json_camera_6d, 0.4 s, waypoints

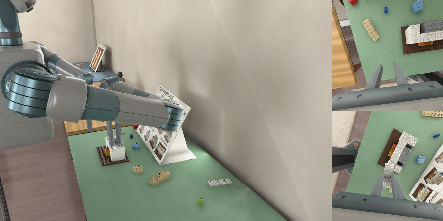R -231 141 1265, 0 94 33, 78 -21 59, 24. L -407 90 1491, 0 94 34, 35 31 -88, 37. Base. Camera 675, 0 -94 -34
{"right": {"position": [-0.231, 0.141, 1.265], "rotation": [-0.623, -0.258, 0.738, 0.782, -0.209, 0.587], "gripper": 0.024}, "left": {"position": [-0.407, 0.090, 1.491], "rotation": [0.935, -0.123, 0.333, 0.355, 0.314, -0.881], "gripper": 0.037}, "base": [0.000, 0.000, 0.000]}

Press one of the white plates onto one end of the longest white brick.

{"right": {"position": [-0.250, 0.127, 1.307], "rotation": [-0.374, -0.316, 0.872, 0.927, -0.132, 0.350], "gripper": 0.000}, "left": {"position": [-0.407, 0.090, 1.491], "rotation": [0.935, -0.123, 0.333, 0.355, 0.314, -0.881], "gripper": 0.037}, "base": [0.000, 0.000, 0.000]}
